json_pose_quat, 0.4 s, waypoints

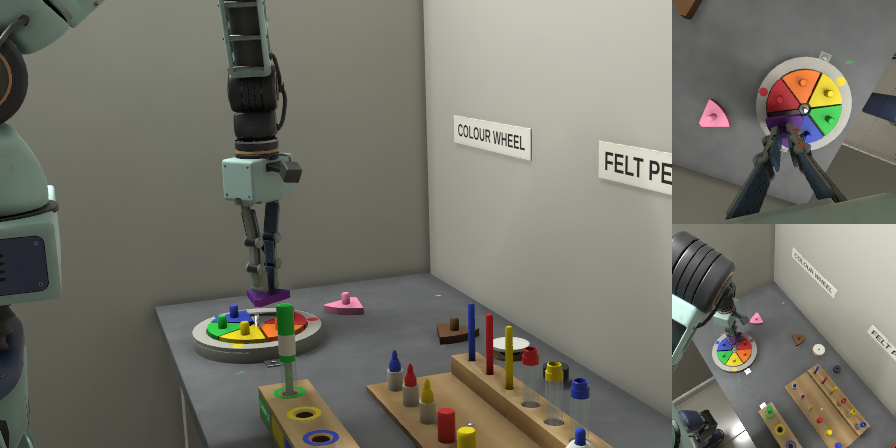R 385 263 884, 0 0 -100, -79 -61 0, 11. Base. Camera 119 -1057 1239, 27 94 -20, 96 -29 -5
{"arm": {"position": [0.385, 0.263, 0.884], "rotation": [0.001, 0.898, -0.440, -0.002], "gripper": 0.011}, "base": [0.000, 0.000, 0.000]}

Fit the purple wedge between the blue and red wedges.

{"arm": {"position": [0.385, 0.262, 0.884], "rotation": [-0.013, 0.896, -0.443, -0.005], "gripper": 0.000}}
